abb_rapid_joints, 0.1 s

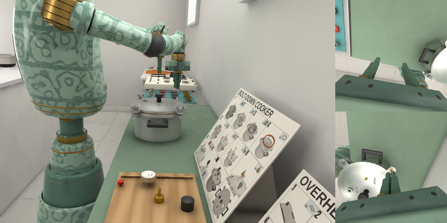R joints 74 -14 -74 56 102 -117 -1, 472 109 208, 1 0 -100, 96 27 1, 2. L joints 63 64 -58 113 122 -122 -100, 412 329 254, 0 0 -100, -13 -99 0, 60. Torso joints 414. Base. Camera 242 -1114 422, 15 95 -27, 99 -14 4
T_ROB_R: MoveAbsJ [74.3,-13.6,-73.9,55.8,101.6,-117.4,-0.8], vmax, fine, tool0;
T_ROB_R: g_MoveTo 2.4;
T_ROB_L: MoveAbsJ [63.2,63.9,-58.4,113.4,121.5,-122.1,-100.1], vmax, fine, tool0;
T_ROB_L: g_MoveTo 60.2;
Set_torso [413.9];
Set_base [0.0,0.0,0.0];

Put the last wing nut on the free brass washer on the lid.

T_ROB_R: MoveAbsJ [74.2,-13.4,-73.8,56.0,101.5,-117.3,-0.9], vmax, fine, tool0;
T_ROB_R: g_MoveTo 0.0;
Set_base [-0.1,0.1,0.0];
